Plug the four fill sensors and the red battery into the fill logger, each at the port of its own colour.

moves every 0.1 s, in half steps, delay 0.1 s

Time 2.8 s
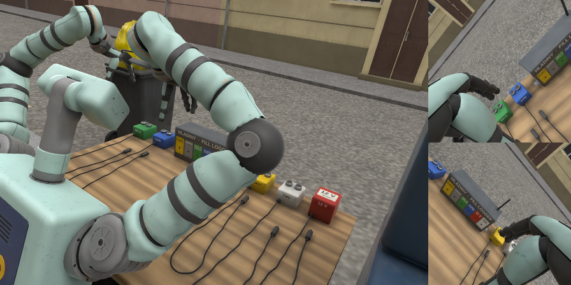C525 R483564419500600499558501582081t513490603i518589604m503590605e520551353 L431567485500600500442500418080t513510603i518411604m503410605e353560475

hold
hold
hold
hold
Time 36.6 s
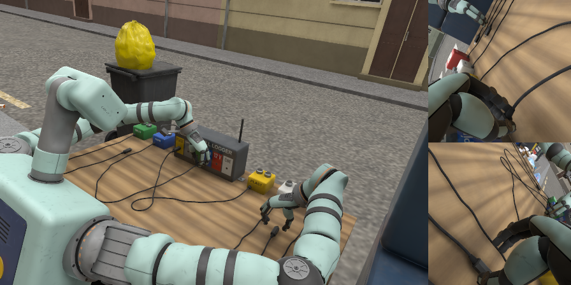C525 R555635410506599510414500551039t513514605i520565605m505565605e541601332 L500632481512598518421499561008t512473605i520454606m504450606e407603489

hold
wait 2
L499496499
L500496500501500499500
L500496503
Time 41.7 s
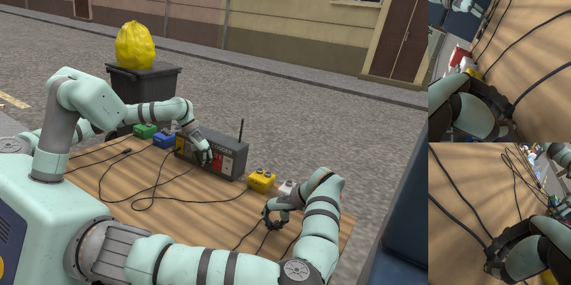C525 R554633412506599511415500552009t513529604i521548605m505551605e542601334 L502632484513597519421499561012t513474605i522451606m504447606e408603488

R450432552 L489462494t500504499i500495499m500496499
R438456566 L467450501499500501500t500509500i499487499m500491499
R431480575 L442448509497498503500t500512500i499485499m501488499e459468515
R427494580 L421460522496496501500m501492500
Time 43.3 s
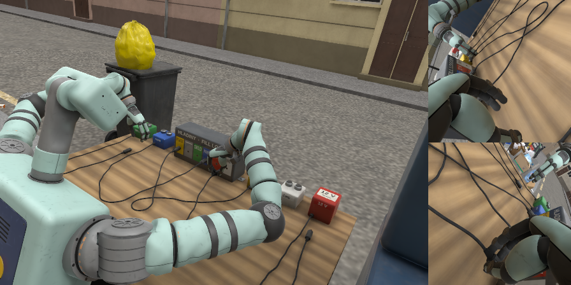C525 R516632466507599511415501553009t513529604i521548605m505551605e539611383 L437625507507599511416500554039t512486604i520435605m505435605e348599491

L452538516
L469526508
L482514504
L490504501
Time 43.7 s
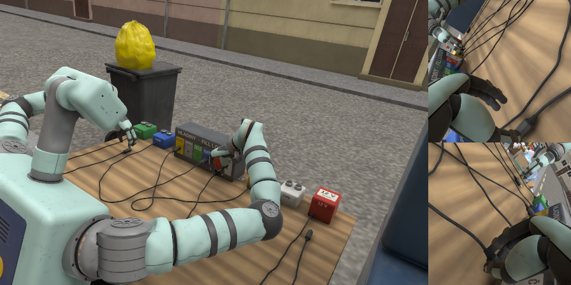C525 R516632467507599511415501553009t513529604i521548605m505551605e539611384 L427633510506599510416500554039t512486604i520435605m505435605e341600488

hold
hold
hold
hold
R501496496i497489495m500490495 L500498497
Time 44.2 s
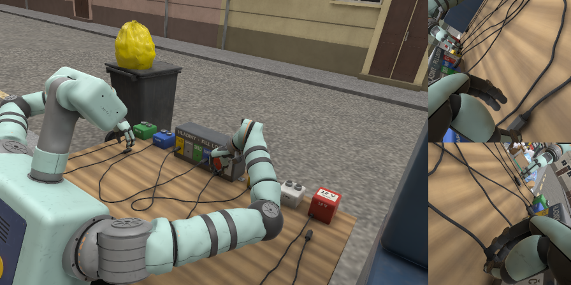C525 R516632467507599511415501553009t513529604i521548605m505551605e539611384 L426634511506599510416499553039t512486604i520435605m505435605e341600488

L503498497
R501498496
hold
hold
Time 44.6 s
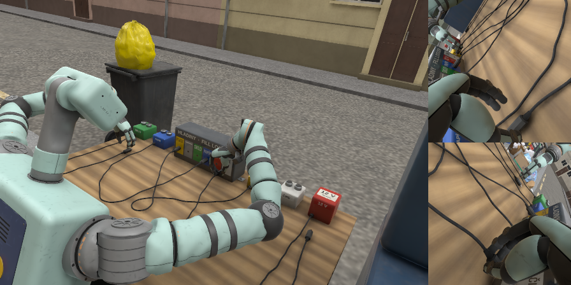C525 R517632467507599511415501553009t513528604i521548605m505551605e539611383 L427634511506599510416499554039t512486604i520435605m505435605e342600488

R501496501503502500500
R504498504504502499500
R504498507503502497500
R503498506503502497500
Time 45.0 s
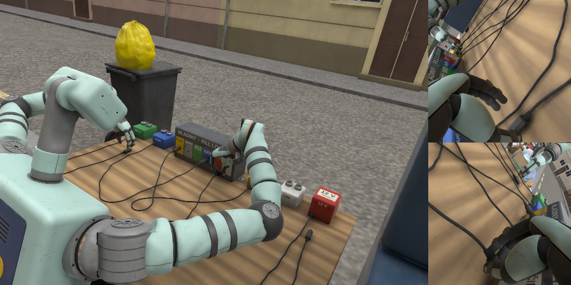C525 R518632469509599513416500554009t513528604i521548605m505551605e539611384 L427634511506599510416499554039t512486604i520435605m505435605e342600488

hold
hold
R500496497
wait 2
R501498499
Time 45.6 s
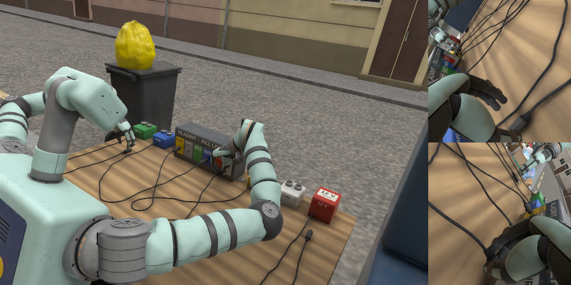C525 R518632469509599513416500554009t513528604i521548605m505551605e539611384 L427634511506599510416499554039t512486604i520435605m505435605e342600488

R503498500
R503498503
R504496504
R507496504
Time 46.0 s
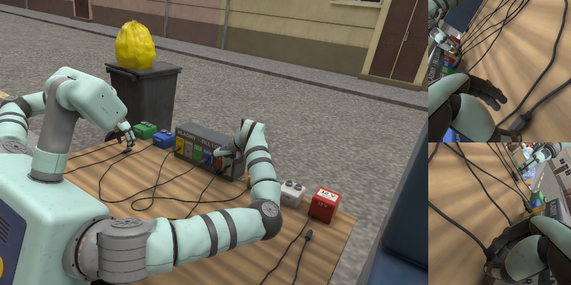C525 R519632470509599513416500554009t513528604i521548605m505551604e538611385 L427634510506599510416499554039t512486604i520435605m505435605e342600488

R510498504
R513500507
R514500509
R517500509
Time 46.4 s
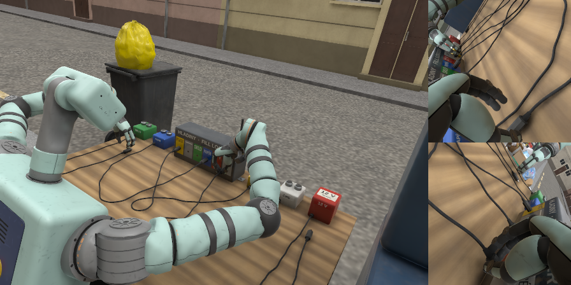C525 R520632471509599513416500554009t514529604i522549605m506551605e537611386 L426634510506599510416500554039t512486604i520435605m505435605e342600488

R518502510
R520502512501500499500t501520492i496490496m499490496
R520502512
hold
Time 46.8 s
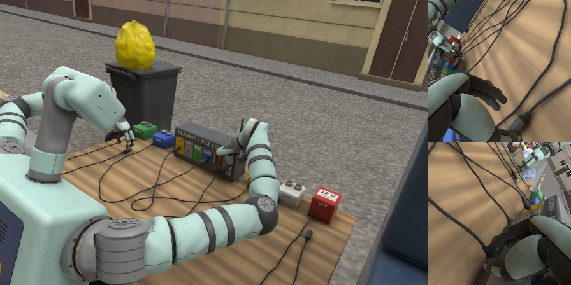C525 R521632472508599513415500553009t516531604i522552606m506553605e537610387 L426634510506599510416500554039t512486604i520435605m505435605e342601488

hold
hold
R508502503 L503510500t500497500i500503500m500503500
R501500499 L500522500t500495500i500505500m500505500
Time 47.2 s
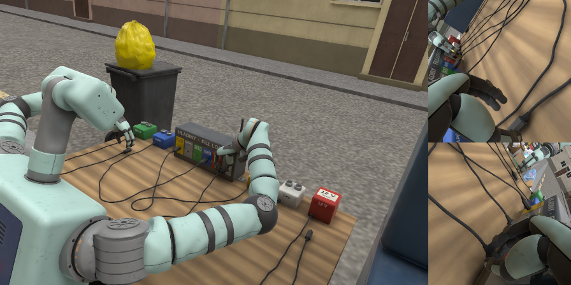C525 R521632471509599513415500553009t516532604i522552606m506554605e537610387 L426635510506599510416500554038t512486604i520436605m505435605e342601488

R499500496 L500526500t500495500i500505500m500505500
R496498496 L499522499t500495500i500505500m500505500
R496498496 L499516499t500496500i500505500m500505500
L499510499t500496500i500506500m500505500
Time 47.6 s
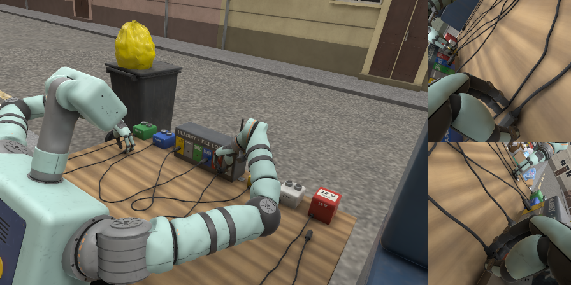C525 R520632471509599513415500553009t513531604i520550605m505553605e538611386 L426641511506599510416499554024t513480604i520443605m505443605e341603488

R500498497 L499508496t500496500i500506500m500505500
L499506496t500496500i500506500m500505500
Rt503517493i498490497m499491496 Lt500496500i500506500m500505500
Rt503515494i498491498 Lt500496500i500506500m500506500
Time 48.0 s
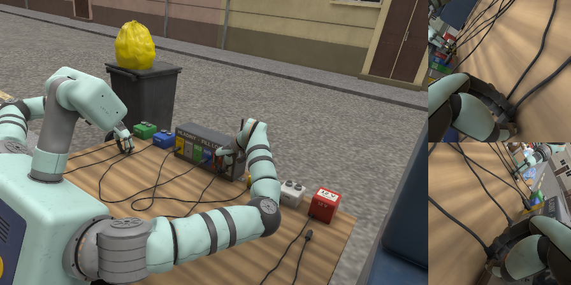C525 R520632471509599514415500553009t513531604i520551605m505553605e538611386 L426642510506599510415500553015t513476605i520448606m505448606e340603488

Rt502513495i498492498m500492497 Lt500495500i500507500m500506500
Rt503515494i498491497 Lt499500500i499507500m500501500
Rt503518492i498490496m500490496 Lt500498499i499506499m500502499
Rt504520491i498489496 Lt501490497i498505497m500506497
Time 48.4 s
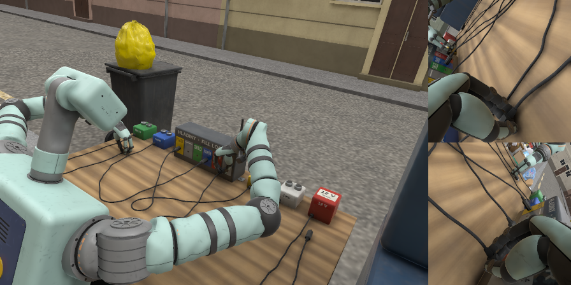C525 R520632471509599514415500553009t513530604i520550606m505553605e538611386 L426642510506599510415500553012t512476605i521453607m505450606e340603488

Lt502481494i498507496m500509496
Rt503513495i498493497m500492497 Lt503476491i498510495m500511494
hold
Rt503515494i498492497
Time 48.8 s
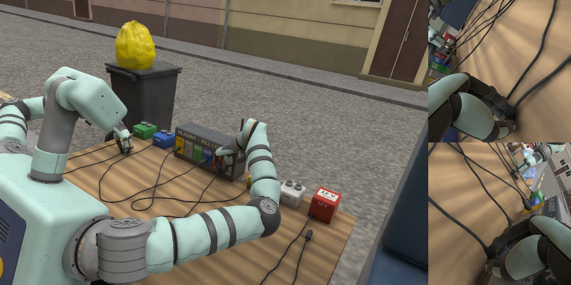C525 R520632471509599514415500553009t513530604i520551605m505553605e538611386 L426642510506599510415500553008t513473604i521454605m507451605e340603488

Rt503517493i498491497m500491496 L499500499t502478492i497510496m498511495
Rt504519492i498490497m500490496
Rt503515494i499492497m500492497 L500496497
Rt501505498i500497499m500497499 L504480496
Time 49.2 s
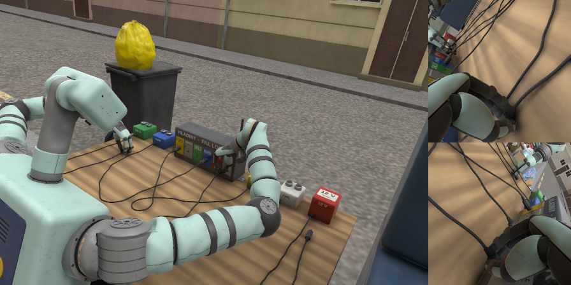C525 R520632471509599514415500553009t514530604i521550606m505553605e538611386 L426642510506599510415500553008t513473604i521454605m505451605e340603488

R501498499t500499500i500501500m500501500 L510458493
Rt500499500i499502500m500502500 L517432489501502499500
R500494497t500498500i499502500m500502500 L527416482501504499500
R499478493t500498500i499502500m500502500 L547422471500504500500
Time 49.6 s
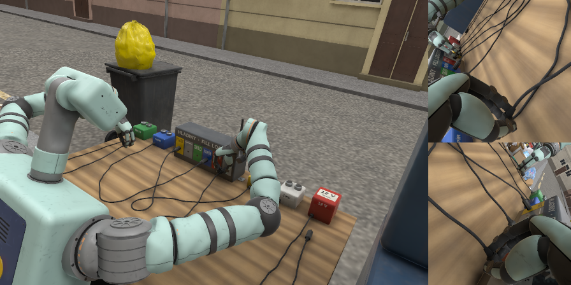C525 R520632471509599513416501554013t514528604i521553606m505555605e538610386 L430629509507599511416500555008t513473604i521454605m505451606e344600489

R500462486t500494500i500506500m500505500 L566438458500506500500e563482519
R512450469t500488501i500511500m500510500 L580462450501506499500
R526446449t499488501i500510500m500509500 L590484446501506499500
R545464437497498500500t499491500m500505499 L591496445
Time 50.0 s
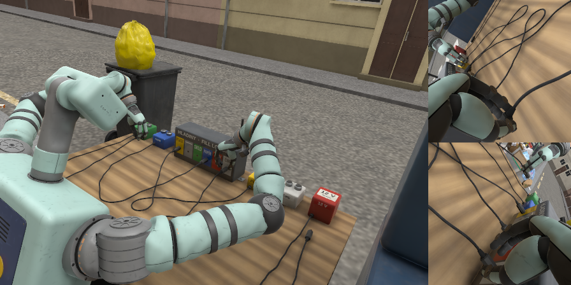C525 R525621463509599514415501553034t513517605i520563606m505565605e539605381 L450621498507599511419499559008t513473604i521454605m505451606e359597494

R562484431m500501500 L591498445500504497500
R567494429497498500500 L591498445500506497500
R567498429496498499500t500499500 L590498446501506499500
R567498429 L591498447501506499500
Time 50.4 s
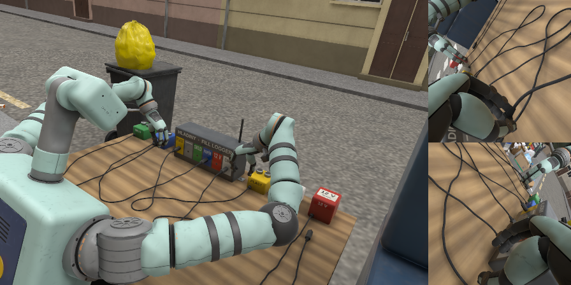C525 R540621448510599512415502552038t513514604i520565606m505565605e543603369 L470621486508599511421499562008t513473604i521454605m505451606e378598495

R566498427496498499500 L588504450500506497500e594500487
R566498427 L577524464
R566496430496500499500 L562542484
R565498432496498499500 L545544509
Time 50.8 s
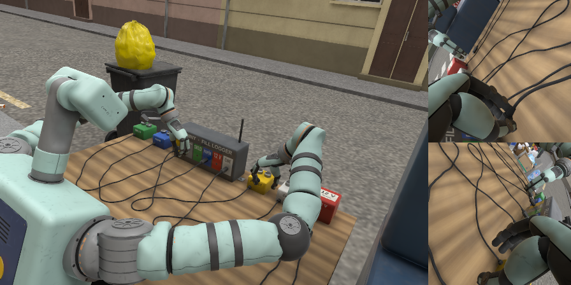C525 R556621433510599510414504551038t513514604i520565606m505565605e544600358 L487627481508599510423500564008t513473604i521454605m505451606e395600493

R563500430496498499500 L528534529
R562510432 L515520527
R559522434 L508506517
R553534437 L503498509
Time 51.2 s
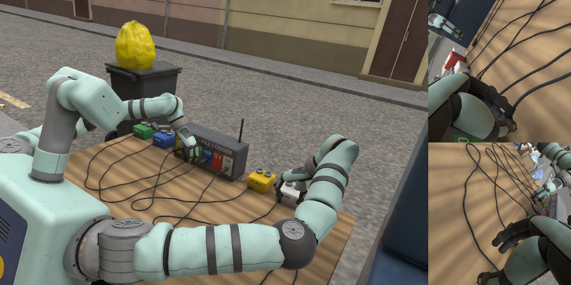C525 R570625418510599509414504551038t513514604i520565606m505565605e544598351 L491631486509599510423500564008t513473604i521454605m505451606e399603492

R547542443
R536538457
R526530466 L497498500
R514522478
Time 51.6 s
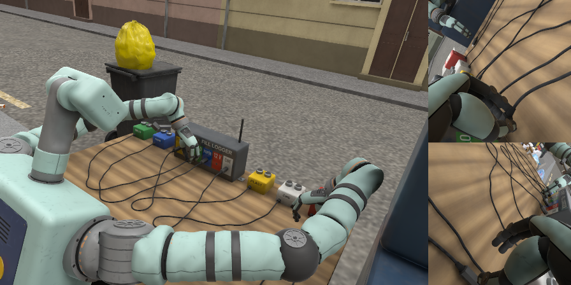C525 R578632410510599508414504551038t513514604i520565606m505565605e544600347 L491631486509599511423500564008t513473604i521454605m505451606e400603491

R507512487
R502502493499500499500
R497498497
hold
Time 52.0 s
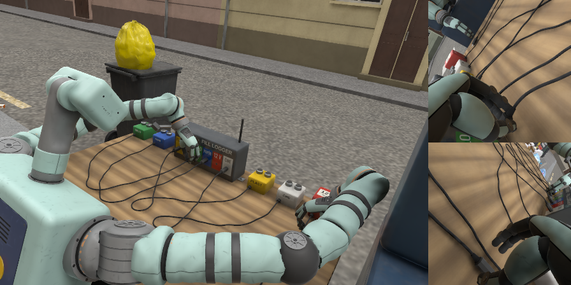C525 R580635408510599508414505551038t513514604i520565606m505565605e544601347 L491631486509599511423500564008t513473604i521454605m505451606e400603491

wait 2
Lt501479492
R494496500 L494496500
R493496501
R493496501
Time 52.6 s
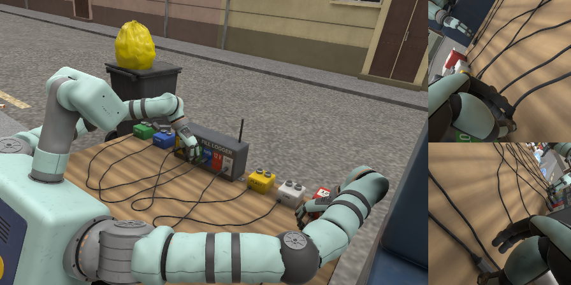C525 R580634409510599508414505551038t513514604i520565606m505565605e544601347 L491631486509599511423500564008t513473604i521454605m505451606e399603492

hold
hold
L499498504
L501498507503502500500
L501498507
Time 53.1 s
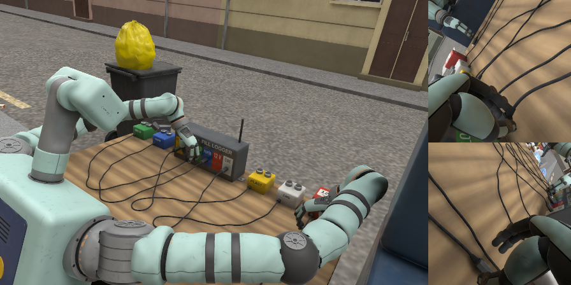C525 R579634409510599508414505551038t513514604i520565606m505565605e544601347 L491631487509599511423500564008t513473604i521454605m505451606e400603491

L501498504501502499500
L500498503
hold
hold
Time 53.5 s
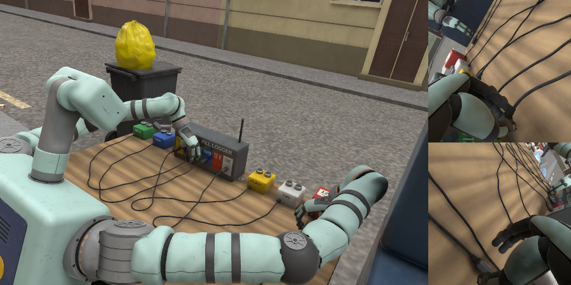C525 R579634409510599508414505551038t513514604i520565606m505565605e544601347 L492632488509599512424500565008t513473604i521454605m505451606e401604491

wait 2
L500496500501500499500
L500496503
L500496503
L501496504
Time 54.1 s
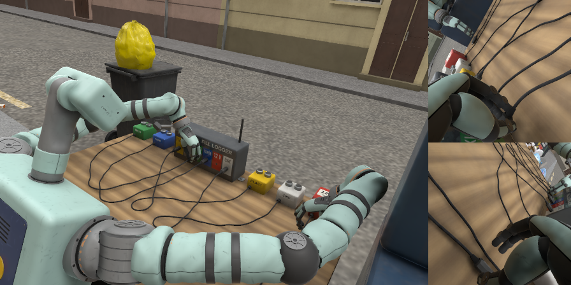C525 R579634409510599508414505551038t513514604i520565606m505565605e544601347 L492631488510599512424500565008t513473604i521454606m505451606e401604491

L500496506
hold
L499498504500498500500
hold
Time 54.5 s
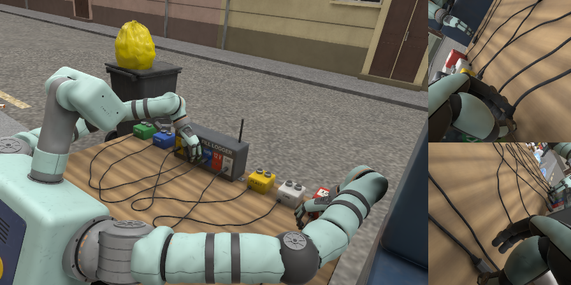C525 R579634409510599508414505551038t513514604i520565606m505565605e544601347 L492631489510599512424500565008t513473604i521453606m505451606e402604491

hold
L500498508
L501498513
L500498514
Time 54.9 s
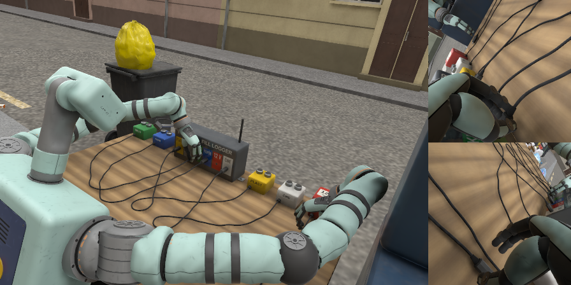C525 R579634408510599508414505551038t513514604i520565606m505565605e544601347 L493631489510599512424500565008t514473604i521453606m505451606e402604491

L501500516
L503502520
L504502521
L505502523
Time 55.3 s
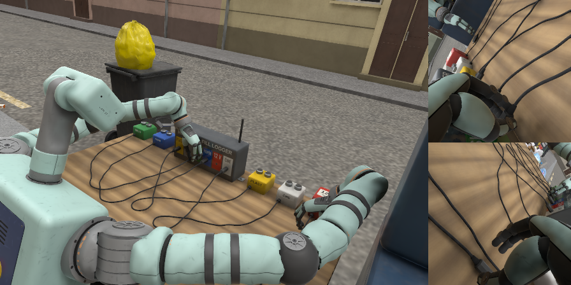C525 R579634408510599508414505551038t513514604i520565606m505565605e544601347 L493632491510599512424500565008t515471604i522451606m505449606e404604490

L503500520
hold
hold
hold
R501510504t500505500i500493500m500495500 L500502508
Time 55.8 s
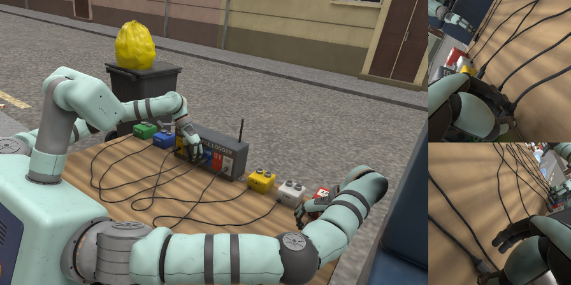C525 R579634408510599508414505551038t513514604i520565606m505565605e544601347 L493631492510599512424500565008t516470604i523450606m505448607e404604490

R501524504 L496500501
R500528503t500505500i500493500m500495500 L494500497
R499524501t500504500i500493500m500495500 L494498494
R497516500t500504500i500493500m500495500 L494498494t501481492
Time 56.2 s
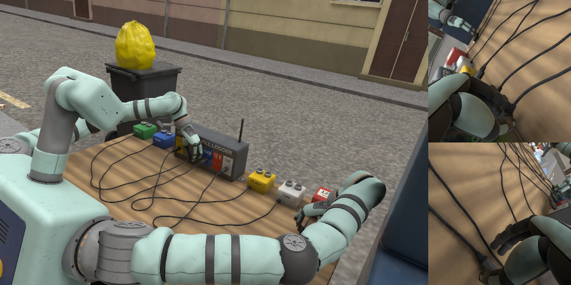C525 R580640409510599508414505551028t513518605i520557606m505559605e544603347 L493632491510599512424500565008t514471604i522451606m505449606e403604491

R496510499t500504500i500493500m500494500
Rt500505500i500493500m500494500 Lt502483493i497510496m500512494
R497500497t500505500i500493500m500494500 Lt502480492i497511496m500513494
R497502497t500505500i500492499m500494500
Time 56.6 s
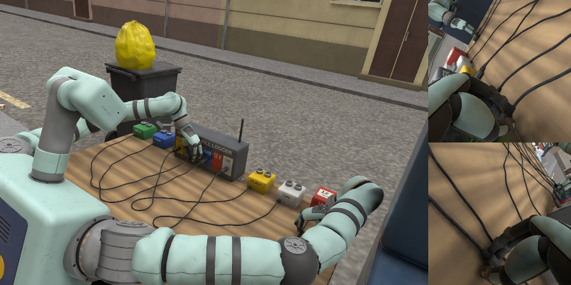C525 R580642409510599508414505551015t513523605i520550606m505553606e544604347 L493632491510599512423500564008t514472604i521452606m505449606e402604491

Rt500500499i500497499m500494500
Rt500502499i499496498m500499499 Lt503479492
Rt501511497i498494498m500497498
Rt502520494i497490497m500494496
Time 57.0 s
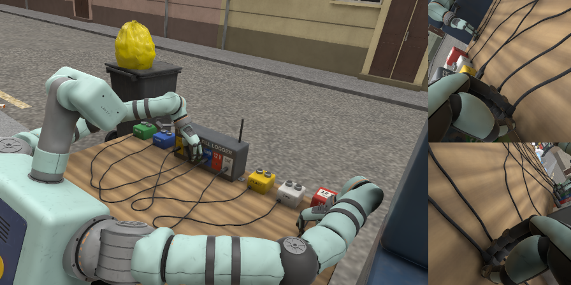C525 R580642409510599508414505551012t512523604i521546606m505549606e544604346 L493632491510599512423500564008t514472604i521452606m505449606e402604491

Rt503524491i497488495m499491495
Rt503523492
Ri497488495m499490496
hold
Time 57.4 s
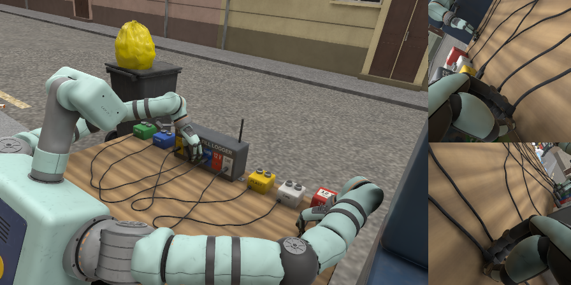C525 R580642409510599508414505551009t512526604i520546606m505548605e544604346 L493632491510599512423500564008t514472604i521452606m505449606e402604490

hold
Lt504479491
hold
R497498500 Lt503484494i497508497m500510496
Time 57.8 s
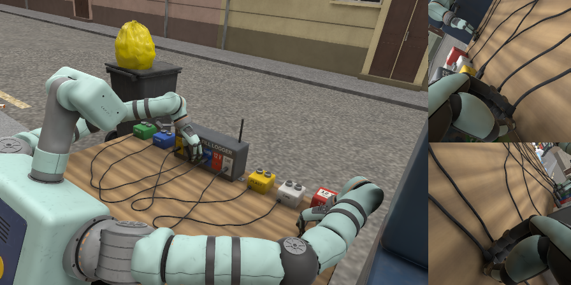C525 R580642409510599508414505551009t512526604i520546606m505548605e544604346 L493632491510599512423499564008t514472604i521452606m505449606e402604490

R491482503 Lt501494499i499503499m500503499
R486462508 L497496500t500501500i500499500m500499500
R477436514t501515495i498490496m500494496 Lt500501500
R467420518 L496492499t500502500i500498500m500498500
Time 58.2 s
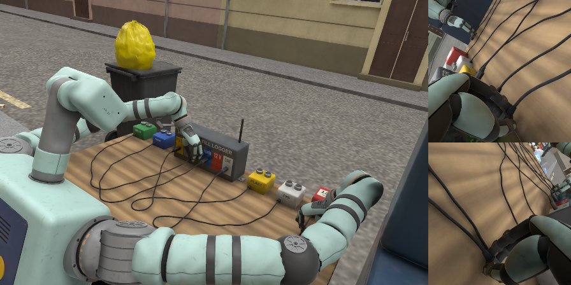C525 R578635411510599508414505551009t513526604i520546606m505548605e544601347 L493631491510599512423499564012t514473604i522450606m505448607e402604490

R454422531m500494497 L493478496t500502500i500498500m500498500
R440436542501500501500 L489460494t499505500i500493499m500495499
R429458550 L473442493t499510500i499488499m500491499
R420478556504500501500t502518494m500492496 L453432489t499508500i499490499
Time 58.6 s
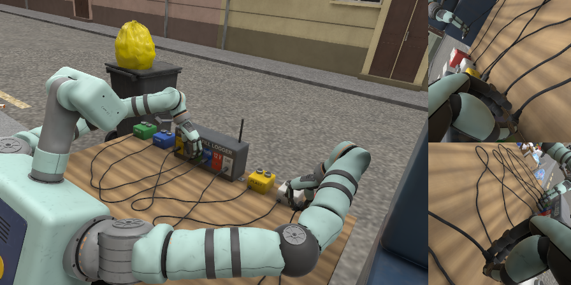C525 R566622419510599508414505551009t512526604i520546606m505549605e544598349 L491624490510599512423499564022t513478605i521444606m505443606e401600491

R416490560t502520493i498489495m500491496 L432440491t500505500e446468513
R416496560503502503500t502522492i498487495m500490495 L415454496t500501500m500499500
R417498561i497488495 L405466500
R419498560 L401474502
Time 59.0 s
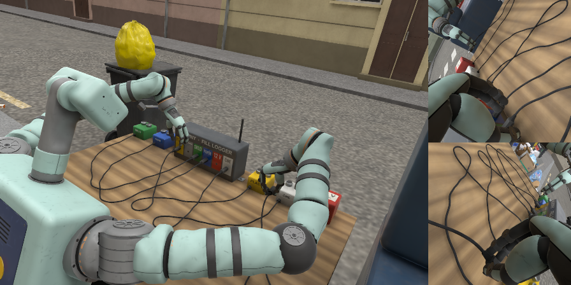C525 R548621432510599509414503552008t512526604i521545606m506549605e544600353 L474614488510599513423499564032t513483604i521438605m505438606e385594494

R419500560t503522492 L404476502
R417498558503500503500 L411476500
R417498558504502501500 L425480500
R419498560504502501500 L441484499
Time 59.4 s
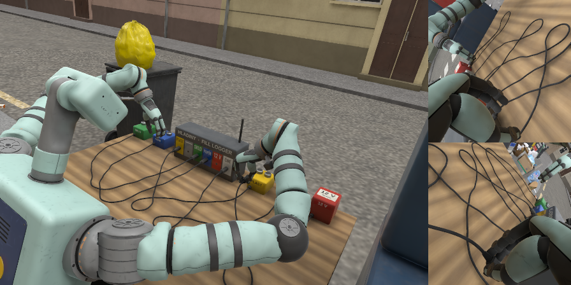C525 R530621445509599510415502552008t511526604i519545606m506549605e544603364 L455609488510599513423500564032t513483605i521438605m505438606e367592494

R419498560 L460490499
R420498558 L475494500
R420500558501500501500
R423506558 L496496499
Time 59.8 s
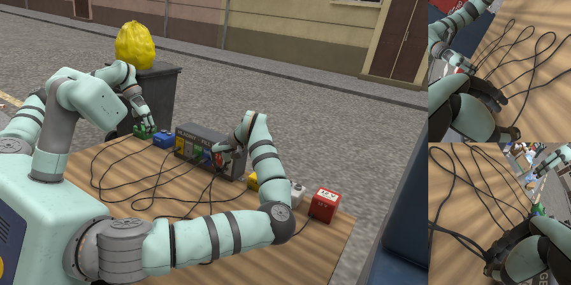C525 R512621459508599511415502552008t511526604i519545606m506549605e541605378 L449608489510599512423500564032t513483605i521438605m505438606e362592493

R444526554
R470544546t505522491
R498544538
R517532531503500500500
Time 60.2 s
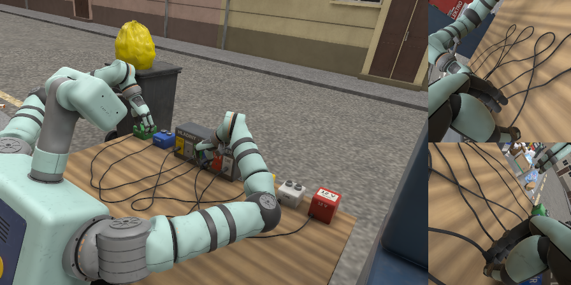C525 R504629470508599511415501552008t512526604i519546606m506549605e537609388 L449608489510599512423499564032t513483605i521438605m505438606e362592493

R518516521
R513504513
R506498506t503518494i498489496m499492496
Rt503515495i499491496m499493497
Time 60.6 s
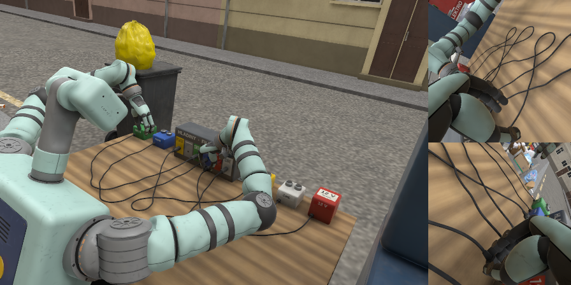C525 R507632474508599512415501552009t513526604i520546606m506549605e535610390 L449608489510599512423499564032t513483605i521438605m505438606e362592493

hold
Rt502515495
Ri498491497
hold
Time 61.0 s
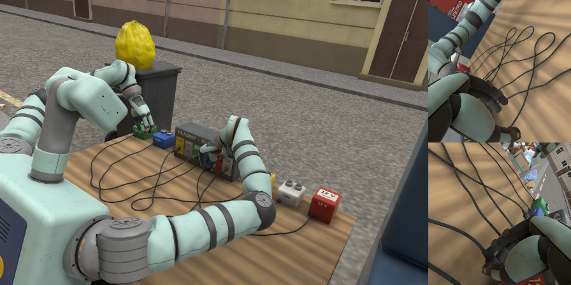C525 R507632474508599512415501552009t513526604i521546606m505549605e535610390 L449608489510599512423500564032t513483605i521438605m505438606e362592493

R500496497 L500498497
R503498497 L501498496
hold
L500496497
